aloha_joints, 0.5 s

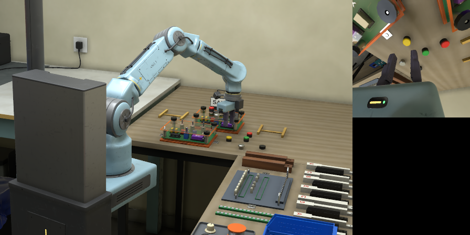R joints -5 59 -32 70 12 69 48, 689 -125 80, 0 0 -100, 99 -14 0, 32. Torso joints 578. Base. Camera -1336 -1071 775, 82 49 -30, 52 -85 4
[-0.079, 1.030, -0.555, 1.228, 0.218, 1.212, 0.846, 0.45, 0.578, 0.000, 0.000, 0.000]

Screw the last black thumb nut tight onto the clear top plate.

[0.233, 1.065, -0.282, 1.092, -0.041, 1.199, -0.095, 0.45, 0.578, 0.000, 0.000, 0.000]
